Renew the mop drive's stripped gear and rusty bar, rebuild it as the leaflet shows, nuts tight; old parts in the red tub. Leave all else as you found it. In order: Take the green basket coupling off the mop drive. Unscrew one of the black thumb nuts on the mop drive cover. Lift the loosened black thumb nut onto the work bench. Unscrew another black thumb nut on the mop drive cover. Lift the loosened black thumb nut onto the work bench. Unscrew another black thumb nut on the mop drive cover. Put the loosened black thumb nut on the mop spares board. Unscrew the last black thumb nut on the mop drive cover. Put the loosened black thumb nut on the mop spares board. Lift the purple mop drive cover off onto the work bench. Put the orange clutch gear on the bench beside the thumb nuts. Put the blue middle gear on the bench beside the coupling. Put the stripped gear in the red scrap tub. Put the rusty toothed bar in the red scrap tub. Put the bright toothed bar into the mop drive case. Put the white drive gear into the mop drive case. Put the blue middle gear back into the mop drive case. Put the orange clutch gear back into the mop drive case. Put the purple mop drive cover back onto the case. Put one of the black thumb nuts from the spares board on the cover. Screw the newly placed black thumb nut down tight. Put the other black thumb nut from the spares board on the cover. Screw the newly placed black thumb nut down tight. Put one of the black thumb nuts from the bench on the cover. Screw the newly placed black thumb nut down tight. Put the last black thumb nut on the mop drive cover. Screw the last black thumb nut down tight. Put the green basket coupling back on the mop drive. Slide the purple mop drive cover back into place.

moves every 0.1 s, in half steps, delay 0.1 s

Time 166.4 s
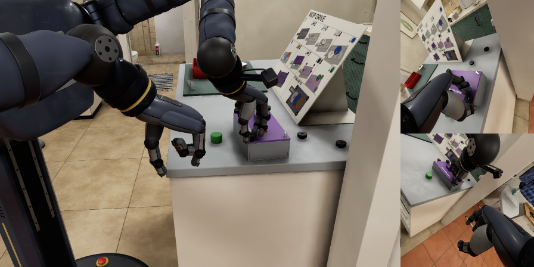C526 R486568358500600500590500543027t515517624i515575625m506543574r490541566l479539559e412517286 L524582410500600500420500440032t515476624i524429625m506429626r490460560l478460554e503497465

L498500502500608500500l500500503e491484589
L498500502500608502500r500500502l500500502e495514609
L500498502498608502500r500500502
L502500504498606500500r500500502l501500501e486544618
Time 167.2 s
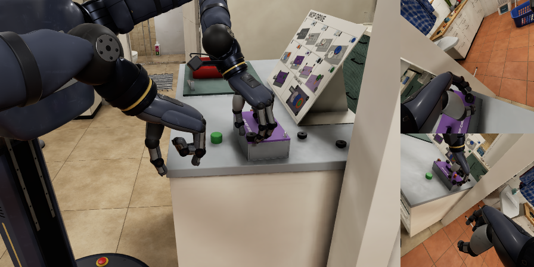C526 R486568358500600500590500543027t515517624i515575625m506543574r490541566l479539559e412517286 L523582410500600501435499576032t515477625i524429625m506430625r490460566l479460559e498503503

L504498502498560500500
L504498502498556500500e499522514
L502500502500554500500e505550518
L502502500500554500500e509568515
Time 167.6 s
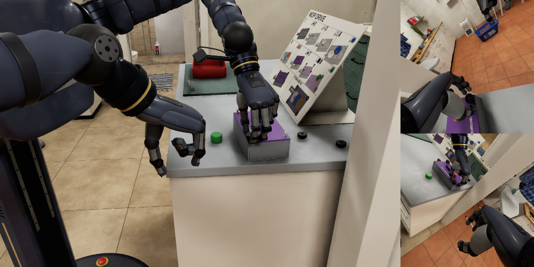C526 R486568358500600500590500543027t515517624i515575625m506543574r490541566l479539559e412517286 L523582410500600501473499596032t515477625i524429625m506430625r490460566l479461559e498507506

L502502500500564500500e512578505
L500500500500576500500e517586489
L500500500498584500500
L500502502498594500500
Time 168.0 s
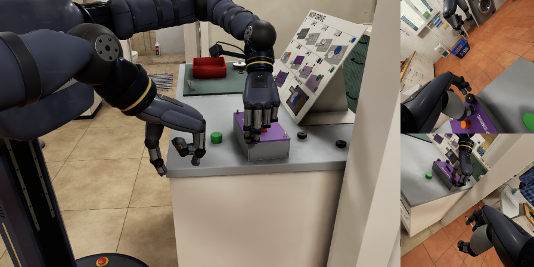C526 R486568358500600500590500543027t515517624i515575625m506543574r490541566l479539559e412517286 L524582411500600500528500596032t515477625i524429625m506430625r490460566l479461559e501524504

L500500500500596500500
L500500498500570500500
L502500498500538500500
L500500500502516498500
